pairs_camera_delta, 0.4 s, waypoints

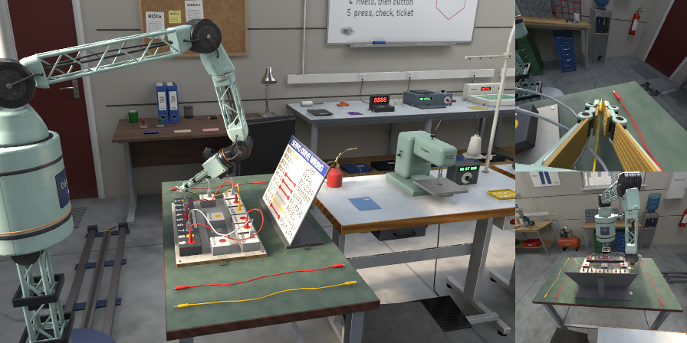R -322 71 1927, -76 52 40, 25 -33 91, 9. Base. Camera 1556, 0 -94 -34

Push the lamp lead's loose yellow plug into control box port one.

position x=+7 y=-150 z=-55 rotation rx=-0.6 ry=+19.4 rz=-7.9 grip=-9 | base forward=+0 left=+0 turn_left=+0.0
